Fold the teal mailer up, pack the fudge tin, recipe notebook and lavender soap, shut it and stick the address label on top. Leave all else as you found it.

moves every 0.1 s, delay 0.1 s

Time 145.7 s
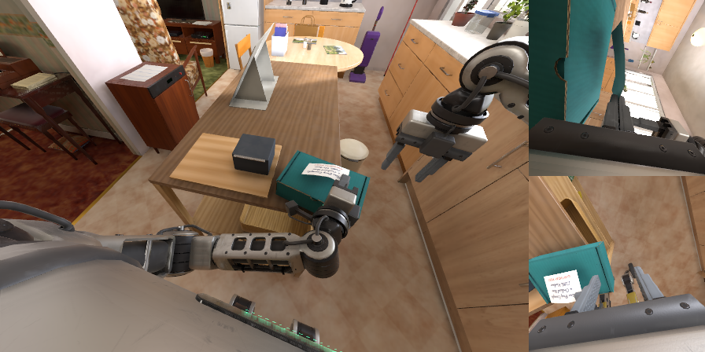C551 R577574314498600499586502449060e614533253 L550583318551512585506401511000e452595278 E519550

R476505509500500500460 L499508501
R451510518500500499460 L498516503500501500500
R440512522500500498460 L497519504
R441512522501501498486 L498517503
R445515520 L500511501
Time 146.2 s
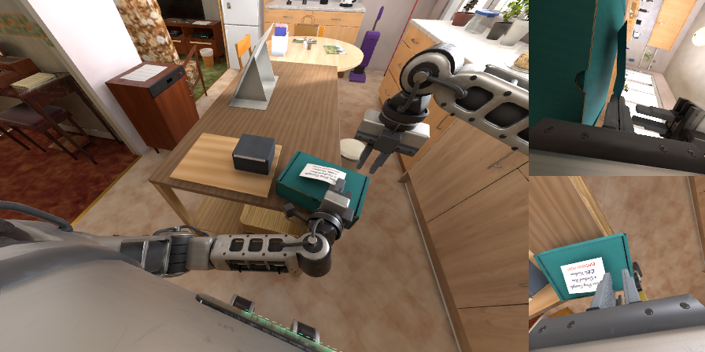C551 R555579323500600499585500448014e600535269 L549590319551512585506401511000e450595277 E519550

R451521517
R468530511
R485535504501500500500
R496528500 L500500500
R499517500
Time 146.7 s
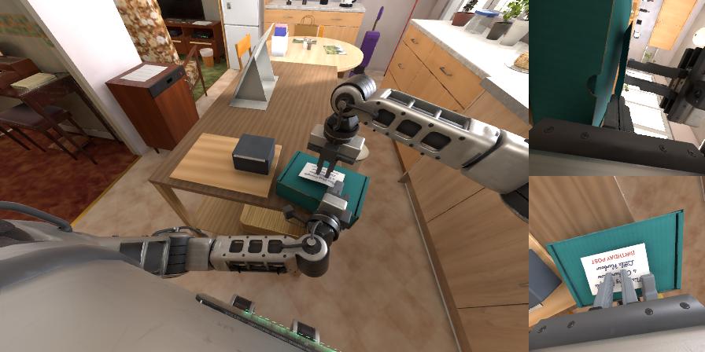C551 R539593328500600500585500448015e589541276 L549592320551513585506401511000e449595277 E519550

R500514500
R501515500
R502513500
hold
hold
